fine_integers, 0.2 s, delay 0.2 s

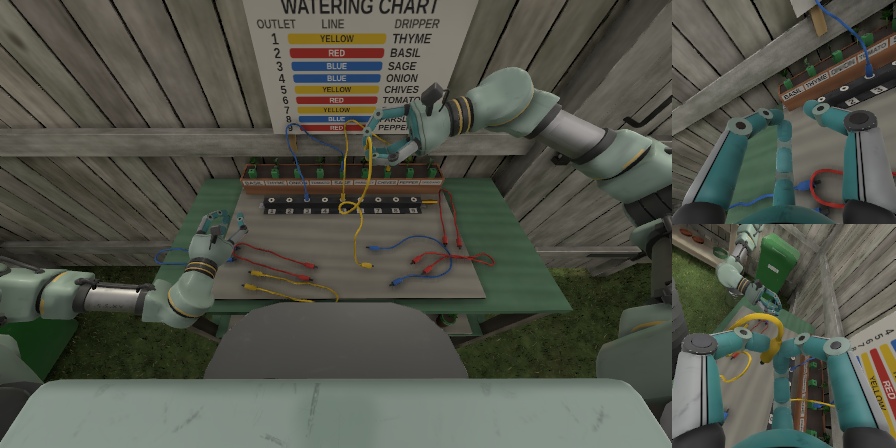R 477 -54 380, -3 94 -34, 100 3 -2, 7, tips 0 -25 131, 5 -1 131, -5 -1 131. L 479 295 163, 99 0 -10, 0 -100 0, 17, tips 0 34 147, 8 -4 147, -6 -3 146. Base. Head 0 53. Camera 100 0 635, 60 0 -80, 0 -100 0
47666,-5381,37960,-14451,-14622,-9920,719,0,-2464,13096,470,-61,13135,-538,-58,13116,47937,29510,16263,23324,11,21011,1714,0,3376,14657,810,-410,14691,-624,-287,14551,0,0,0,-16,9207

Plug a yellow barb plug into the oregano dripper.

47728,-5440,42345,-14329,-14572,-10050,1613,0,-1764,12796,-1330,-761,11536,1362,-758,11518,47942,29529,16256,23318,27,21007,1590,0,3417,14624,775,-448,14586,-540,-287,14510,4,12,4,-4,9202
